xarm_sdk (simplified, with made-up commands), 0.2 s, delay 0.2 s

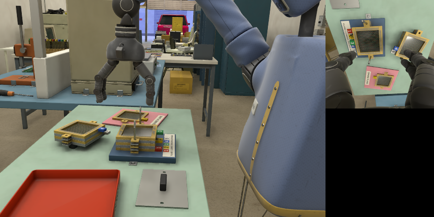R 563 -14 157, 2 0 -100, 99 -15 2, 127, tips 0 -76 176, 15 75 178, -15 74 178. Base. Camera 455 829 379, -1 -96 -29, -100 0 3
arm.set_servo_cartesian([562.7, -13.8, 157.3, 179.0, -0.2, 81.6])
arm.set_gripper_position(711)
arm.move_thumb(0.0, -75.8, 176.4)
arm.move_index(15.2, 74.5, 177.9)
arm.move_middle(-15.2, 73.7, 178.0)
base.move(0.0, 0.0, 0.0)

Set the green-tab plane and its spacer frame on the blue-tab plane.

arm.set_servo_cartesian([522.4, -14.2, 104.8, 179.8, -0.3, 86.7])
arm.set_gripper_position(713)
arm.move_thumb(0.0, -75.7, 176.4)
arm.move_index(15.2, 74.9, 177.8)
arm.move_middle(-15.2, 74.9, 178.0)
base.move(0.0, 0.1, 0.0)
